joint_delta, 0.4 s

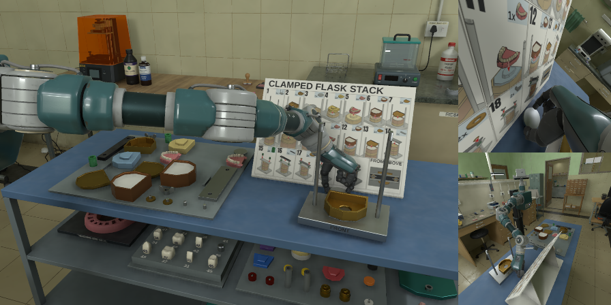R joints 73 71 -94 56 58 -57 78, 509 -688 865, 0 0 -100, 23 -97 0, 25, tips 15 19 124, 15 74 125, 6 45 63, -10 42 56, -22 41 51. Torso joints 707. Base. Camera -450 -696 1397, 86 29 -41, 31 -95 -2

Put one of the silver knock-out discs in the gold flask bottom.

R506505504507498492496485t501512498i501489498m500500500r499501499l500501499 B500500500
